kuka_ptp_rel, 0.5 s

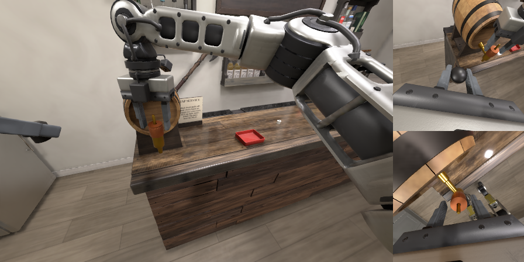R joints 116 11 -94 76 -66 97 91, 450 -7 174, 0 0 -100, -42 -91 0, 56. L joints 97 71 -58 136 -90 76 39, 391 181 226, 66 -37 -66, -50 -87 -1, 32. Torso joints 426. Base. Head -17 33. Camera 125 -26 350, 80 -24 -54, -29 -96 0

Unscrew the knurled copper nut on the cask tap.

R: PTP_REL {A1 -0.54, A2 0.07, A3 0.75, A4 0.07, A5 -0.62, A6 0.50, A7 -6.03}
R: GRIP(0.0)
L: GRIP(22.6)
